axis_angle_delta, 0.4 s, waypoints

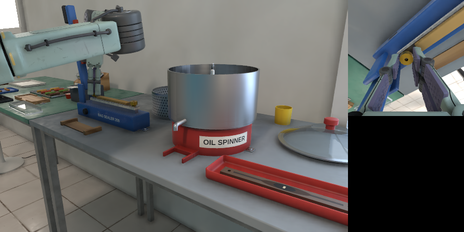R 699 268 863, -9 7 -99, -64 -77 0, 23. Base. Camera 146 -601 1048, 73 63 -29, 65 -76 -2

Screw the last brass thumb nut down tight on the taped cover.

position: -0.1 -0.1 0.1; rotation: 0.00 0.00 -1.00 47.6; gripper: 0.0
base: 0.0 0.0 0.0
